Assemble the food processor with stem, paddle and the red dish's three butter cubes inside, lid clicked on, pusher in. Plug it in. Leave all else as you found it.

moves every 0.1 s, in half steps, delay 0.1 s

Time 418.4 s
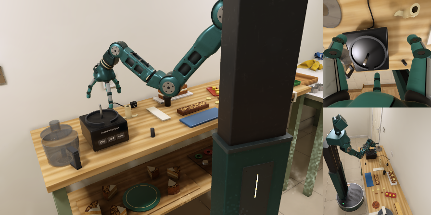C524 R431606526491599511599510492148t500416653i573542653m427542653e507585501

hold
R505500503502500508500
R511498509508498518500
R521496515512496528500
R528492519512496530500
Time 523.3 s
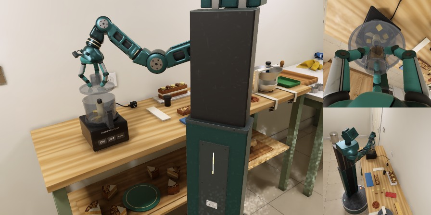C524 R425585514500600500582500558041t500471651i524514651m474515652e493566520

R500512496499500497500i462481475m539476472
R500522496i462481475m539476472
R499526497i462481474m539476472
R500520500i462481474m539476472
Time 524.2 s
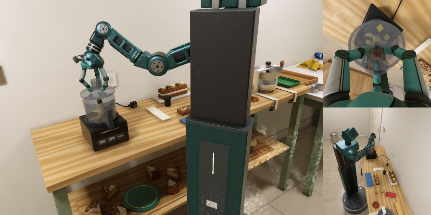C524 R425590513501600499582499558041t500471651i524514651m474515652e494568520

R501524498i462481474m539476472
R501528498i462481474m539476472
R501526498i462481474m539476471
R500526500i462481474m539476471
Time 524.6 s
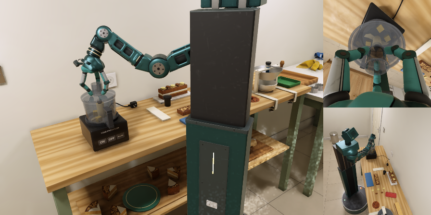C524 R425595513502600499582499558041t500471651i524514651m474515652e495572519

R500526500i462481474m539476471
R500526500i462481474m539476471
R502530501t500530485i461481474m540476471
R500538500t500532483i460480472m541475469
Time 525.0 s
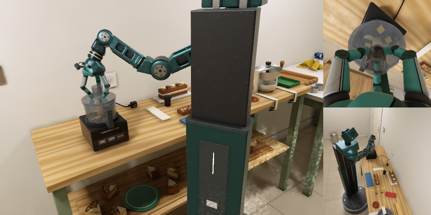C524 R425598513500600499582500558041t500471651i524514651m475515651e496573519

R500544500t500534481i460477470m542476469
Ri459476469m542475468
R499542502t500536480i458476468m543475467
Rt500537478i456475464m545474464
Rt500538477i455474463m546473462
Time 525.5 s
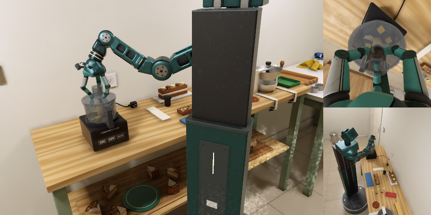C524 R425598513499600499582501558041t500471651i524514650m475515651e496574519

Rt500531485i463479475m538478475
R499532502t500511496i486492494m515491494
R499522502t500499500i500500501m500500501
R499512502t500499500i501500500m499500500
R500498500t500499500i501501500m499500500
R500482500t500498500i501501500m499500500
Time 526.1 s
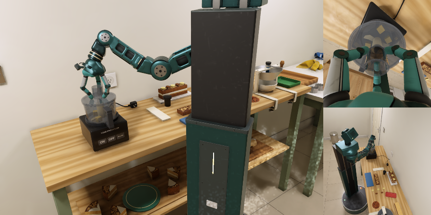C524 R425598513501600499582500558045t500469651i525515651m473516651e496573519

R500460500t500494501i506503501m496502501
R500434500t500492501i508505501m493504501
R503422502t500494501m493504501
R513430513500502507500m496502501
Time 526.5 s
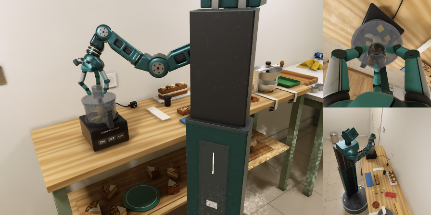C524 R425591513501600499582499558055t500463652i530517651m469518652e494569520

R528446528501504514500t500497501i503502501m497502501
R549470550502506524500i503502501m498501500
R567488567503510530500t500498500
R582506578504512533500
